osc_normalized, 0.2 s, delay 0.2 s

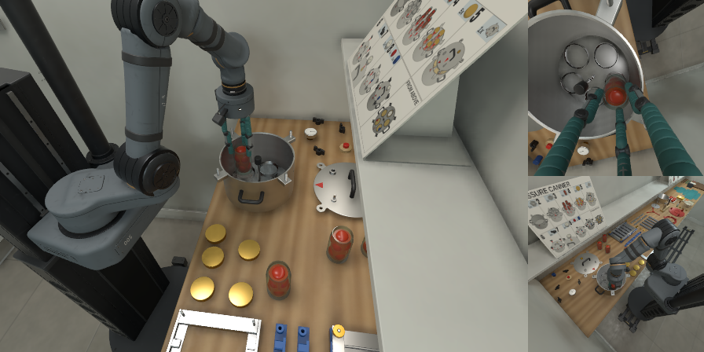R 270 375 127, 0 -1 -100, -81 -59 1, 50. Base. Camera 597 -248 712, -27 65 -72, 94 34 -4

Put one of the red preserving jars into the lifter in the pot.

[0.001, 0.009, -0.024, 0.000, 0.000, 0.000, 0.37, 0.000, 0.000, 0.000]
